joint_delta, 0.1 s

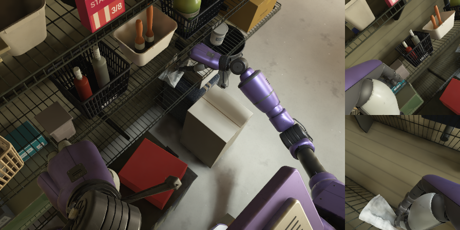R joints 64 35 -20 71 81 -42 -29, 1118 -429 674, 47 41 -78, 74 29 60, 0, tips 26 71 218, 37 93 220, 7 88 219, -22 88 213, -48 92 191. L joints 152 40 -72 97 98 -112 59, 642 279 1238, 0 0 -100, -100 0 0, 168, tips 26 19 216, 37 -182 218, 7 -183 219, -22 -184 213, -49 -181 180. Torso joints 131. Camera 409 283 1994, 33 -33 -88, -60 -79 7

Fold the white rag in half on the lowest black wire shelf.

R508508479528439508550500t501516495i499490496m500496498r500501500
